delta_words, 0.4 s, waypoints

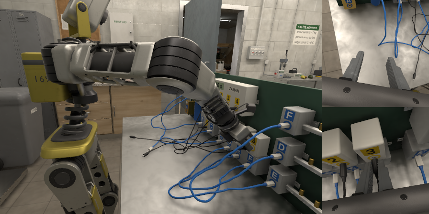R 315 303 533, 65 74 13, 20 0 -98, 11. L -89 157 1108, 57 81 -13, -22 0 -97, 44. Base. Camera 445, 0 29 96, 100 -1 0

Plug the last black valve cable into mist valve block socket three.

R right 9 up 1 away 2 tipright 1 close 11 L right 1 tipaway 0 B500500500
